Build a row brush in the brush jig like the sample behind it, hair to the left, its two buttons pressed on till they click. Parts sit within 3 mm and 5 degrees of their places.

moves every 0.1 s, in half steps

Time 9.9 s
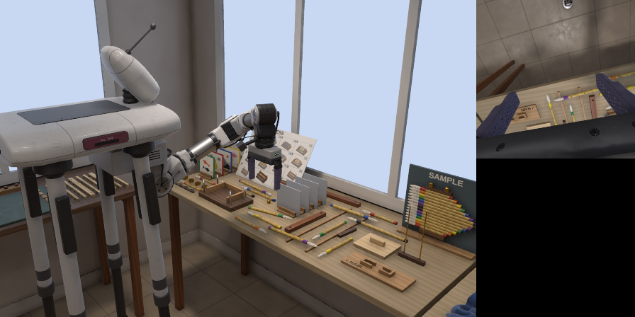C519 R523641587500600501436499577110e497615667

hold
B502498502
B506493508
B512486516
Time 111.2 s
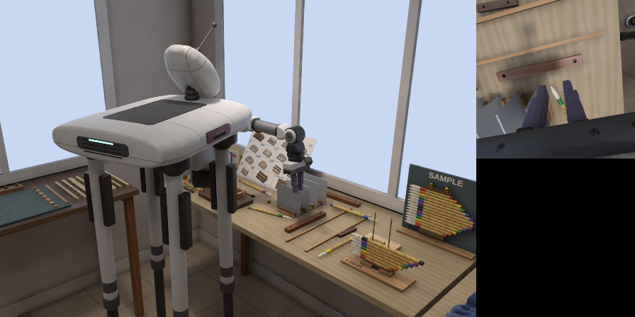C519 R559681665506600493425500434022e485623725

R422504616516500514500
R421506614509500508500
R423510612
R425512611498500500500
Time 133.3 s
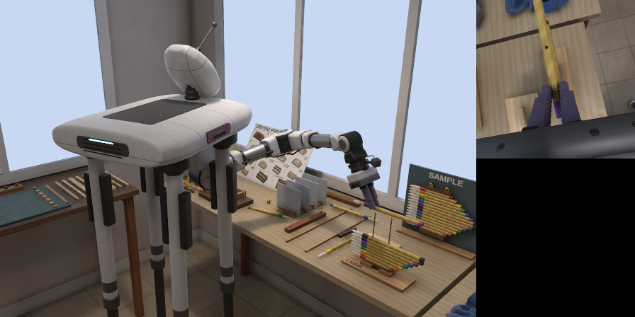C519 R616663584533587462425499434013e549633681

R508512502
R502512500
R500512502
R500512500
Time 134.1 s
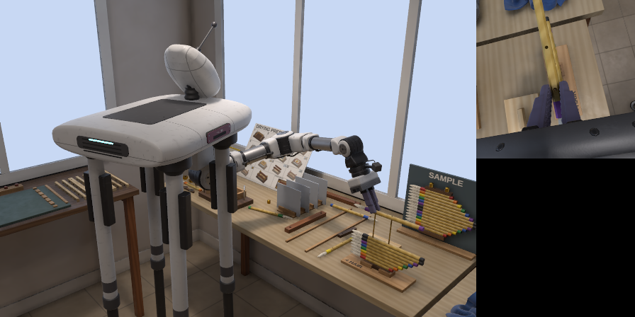C519 R616667585533587462425500434013e550635681

hold
hold
R500518500
R500538500e500526508
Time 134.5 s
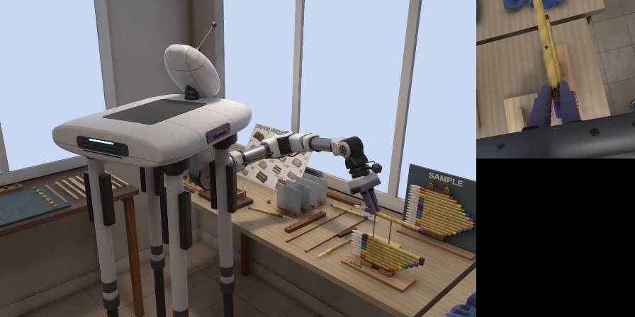C519 R616668584533587463425500434013e550635681

R500564500
R500578500
R500578500
R498568500
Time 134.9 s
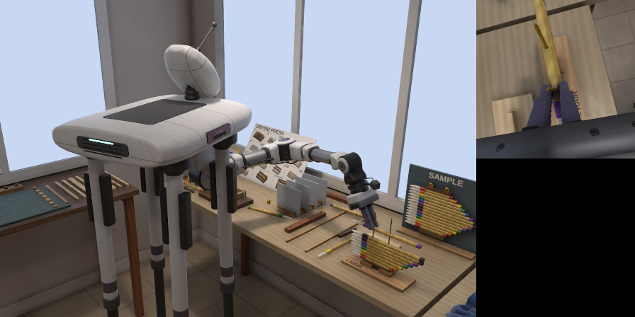C519 R616684584533587463425500434013e550643682

R500548500
R500530500
R500514500
hold
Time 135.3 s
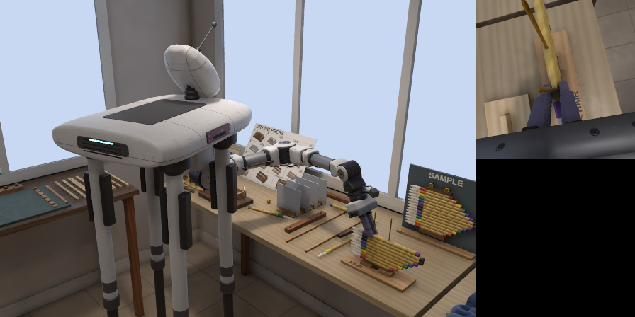C519 R616689584533587463425500434013e550646683

hold
R500500500500502500513
hold
R500500500500500500500
hold
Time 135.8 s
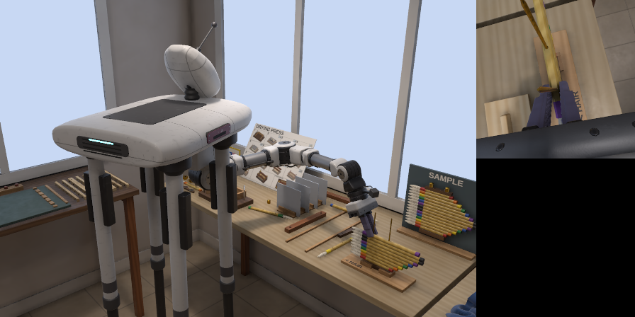C519 R616689584532587463424500434013e550646683

hold
R500500500
R500498502
R494490511
R486478526
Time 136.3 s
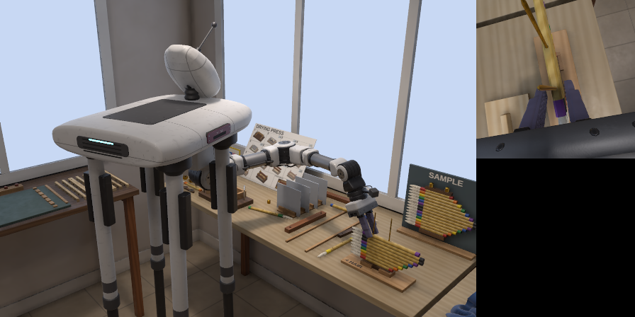C519 R616689585532587463425500434026e550646684

R484464556
R486458585
R495456609502498502500
R503462621503498503500
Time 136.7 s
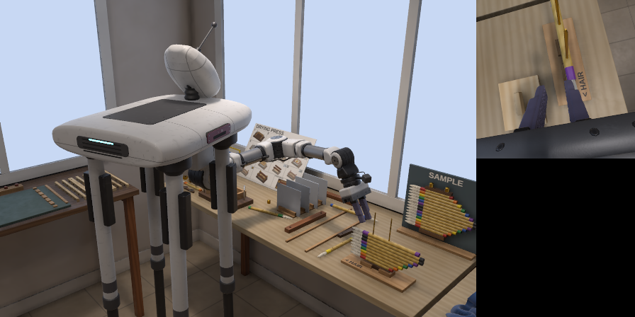C519 R613682598533587463425500434026e542643695

R510470627503498503500
R512480627503498503500
R513490630503498505500e453510547
R514500628505498505500e456516542
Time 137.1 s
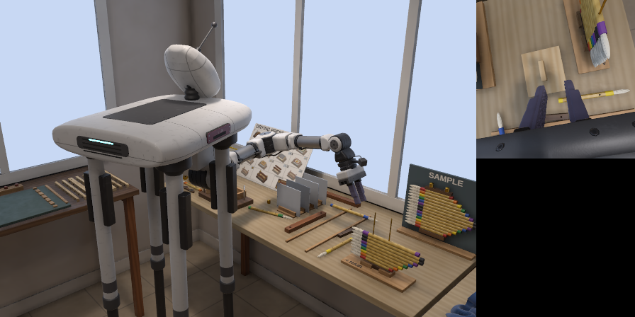C519 R615676627531588465426500433026e532643706

R516512628505496505500
R514526628505496503500
R514538626505496503500
R513546621505498503500
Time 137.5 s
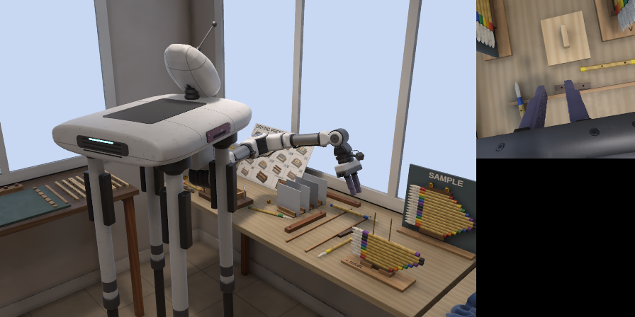C519 R618680653529590469427500431026e524647713

R514554617505498505500
R513560613
R513566611503496503500
R512570605503496503500
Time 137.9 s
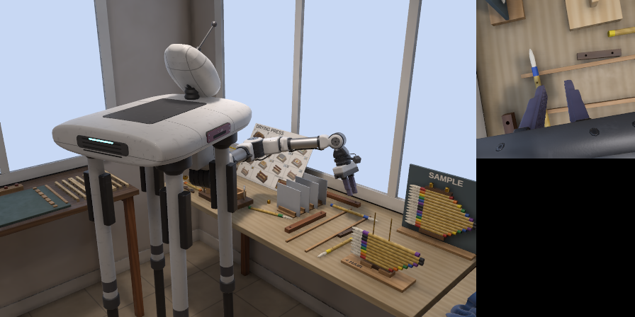C519 R621692676527592471428500430026e519652717

R510570586
R507566563502498500500
R503552533
R501536513502500500500
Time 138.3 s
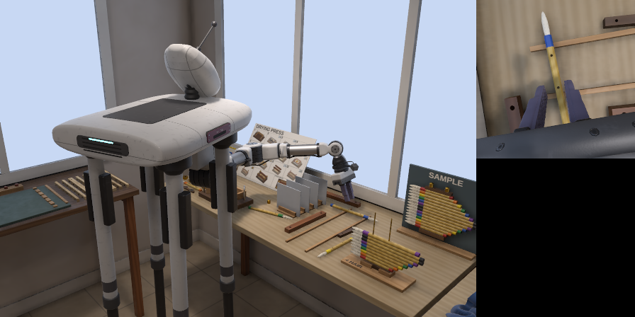C519 R622706690527592473429500429026e518658717

R502518502
hold
hold
hold
R498502498
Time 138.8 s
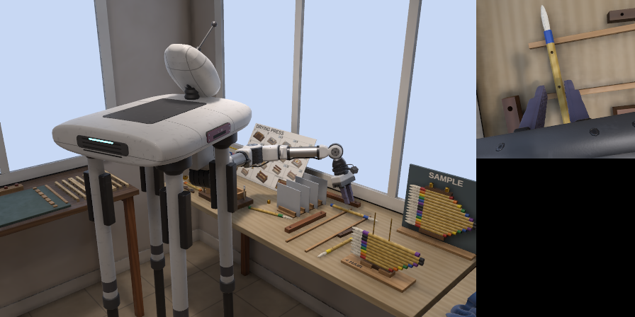C519 R622708690526593473429500429026e518659717

R498506498
R498510498
R498512500
R498512500
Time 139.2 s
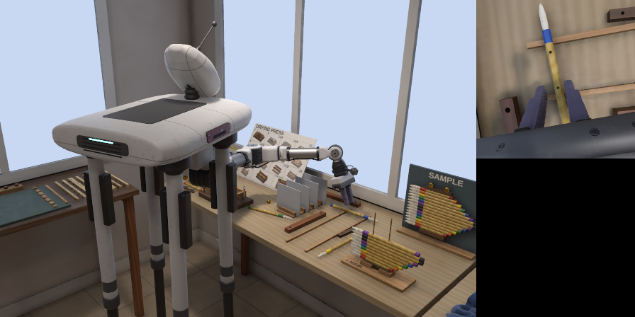C519 R622710690526593473429500429026e517660717

R498512500
R498512498
R500512500
R500512500
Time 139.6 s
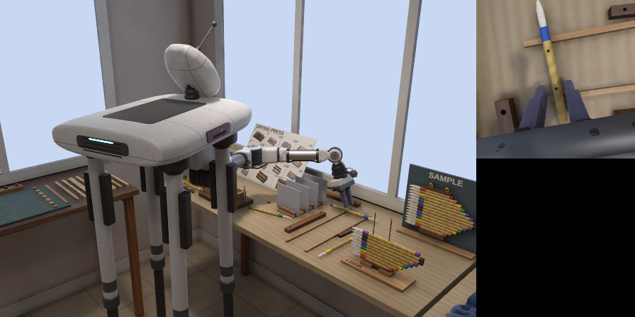C519 R622712689526593473429500430026e517661717

R500512500
R500512500
R500512500
R500512500
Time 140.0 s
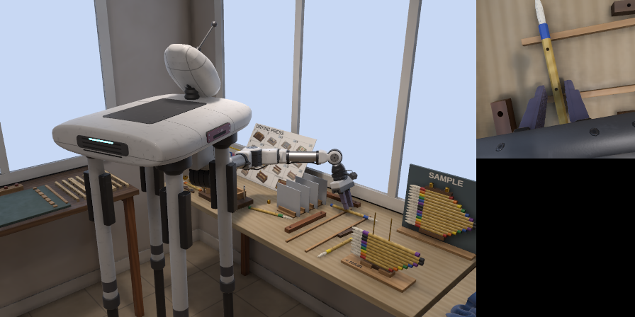C519 R622715689526593473429500429026e517663717

R500512500
R500512502
R500512500
R500512500
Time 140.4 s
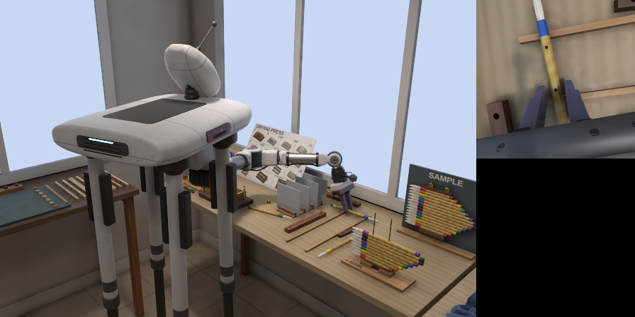C519 R622717690526593473429500429026e517664717

R500508500
R500504500
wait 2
R500500500500500500474
hold
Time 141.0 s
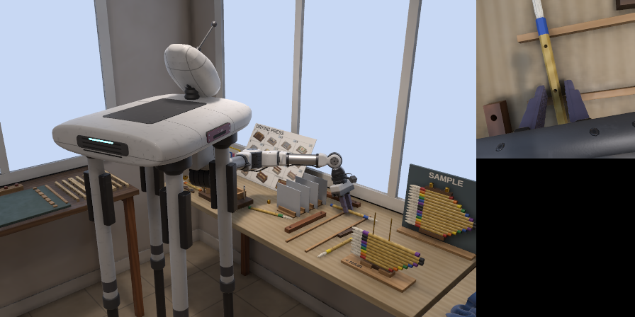C519 R622718690526593473429500430026e517664717

hold
hold
hold
hold
R500494500
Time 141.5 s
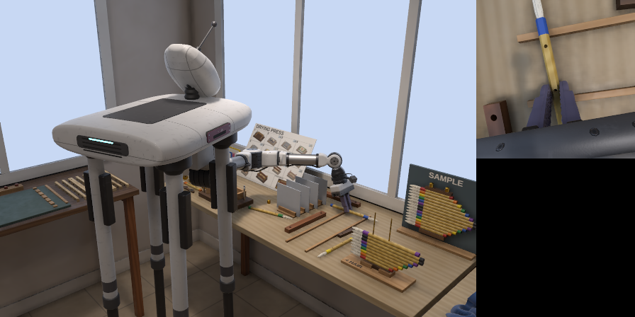C519 R622718690526593473429500430013e517664717

R500478498
R502454492500490500500
R502424480500470500500
R502406472500450500500e496450507
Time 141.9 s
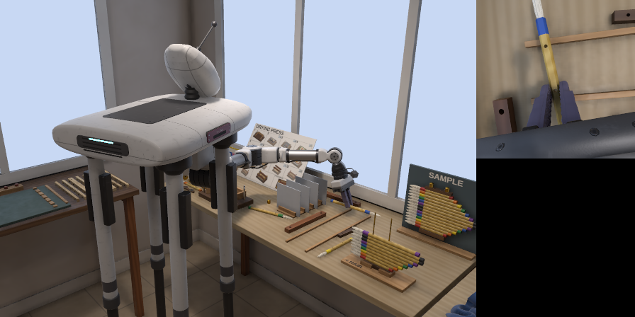C519 R622710688529593476436500423013e517660718

R503400468500438500500
R505408468500432500500
R505418468498430500500
R503424468498430500500
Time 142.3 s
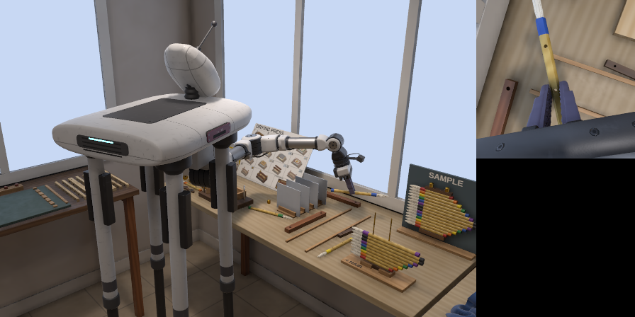C519 R623691681537593491477500403013e517647718

R501428467498430500500
R501430467500430502500
R499434467500428502500
R500436463500428500500
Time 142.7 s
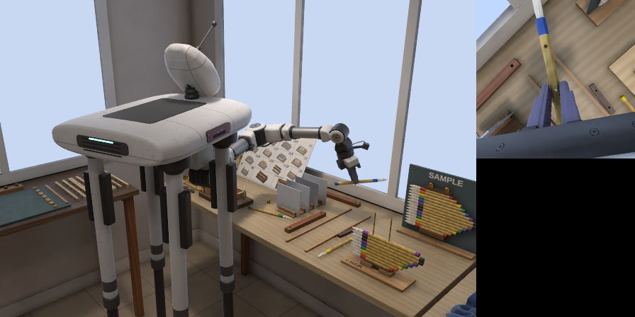C519 R623676675536593510526500403013e523634712

R498436461500430500500
R499436457500430500500
R498438453498430500500
R496440444498430500500
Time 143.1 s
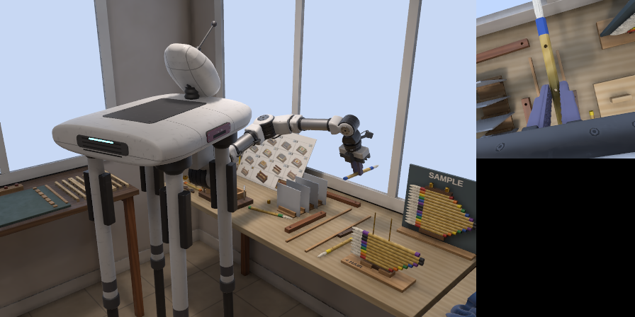C519 R623663667527593526569500428013e532622700

R495440436500430500500
R497444428500434500500e552472409
R497450426500442500500
R498462434500456502500
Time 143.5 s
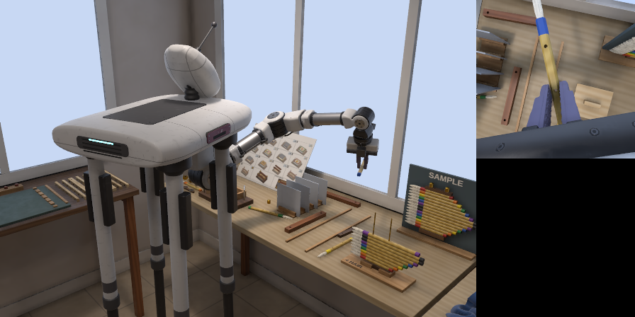C519 R622653655515593535592500462013e542616682

R498474453500472500500
R498488471500484500500
R501496488
hold
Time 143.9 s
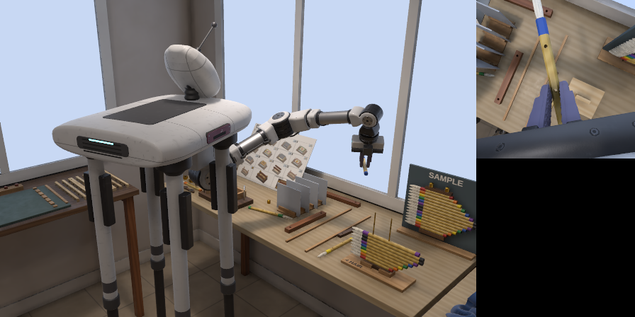C519 R622648645507593537598500480013e545614674

hold
hold
B499499500
B493494500
B485486500
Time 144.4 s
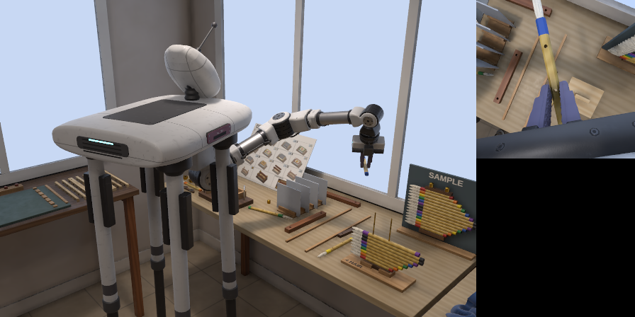C519 R622648644507593537598500480013e546614673

B476477500
B469470500
R500500498 B463465500
B460462500
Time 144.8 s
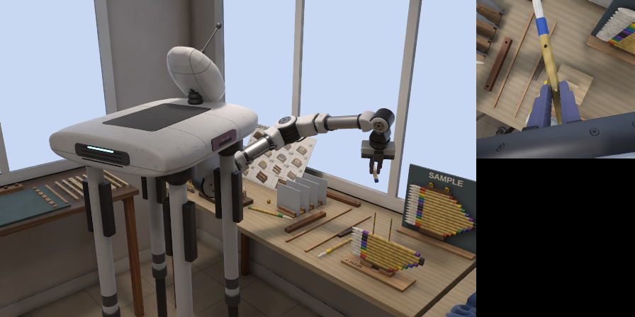C519 R627648626507593537598500480013e550614658

B458460500
B459460500
B462463500
B467468500
